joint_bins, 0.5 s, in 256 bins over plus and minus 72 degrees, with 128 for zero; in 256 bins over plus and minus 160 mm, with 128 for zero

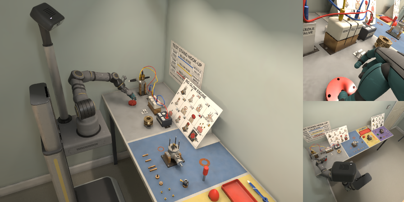R joints -96 72 -67 89 20 55 121, 452 278 57, 39 7 -92, 29 -96 4, 35, tips 13 7 96, 13 72 97, 5 36 62. Torso joints 575. Base. Camera -76 -1192 1108, 35 75 -57, 91 -41 2

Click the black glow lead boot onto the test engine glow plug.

120 123 127 145 116 103 105 41 129 138 128 129 119 127 128 128 128 128 128 128 128
